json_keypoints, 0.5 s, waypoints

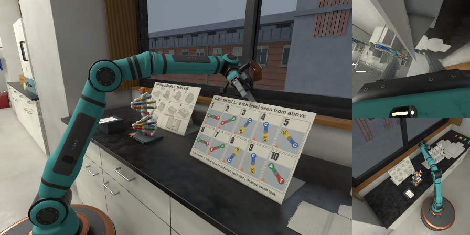R 768 -434 1075, -31 -77 -56, 87 1 -50, 72. Base. Camera 55 -887 1231, 58 76 -28, 79 -61 -1
{"arm": {"points": [806.0, -341.7, 1142.0, 728.7, -434.2, 1097.8, 808.0, -433.2, 1052.0]}, "base": [0.0, 0.0, 0.000]}

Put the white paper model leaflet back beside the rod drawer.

{"arm": {"points": [823.0, -298.8, 1173.1, 729.2, -391.5, 1138.5, 841.3, -390.2, 1073.6]}}
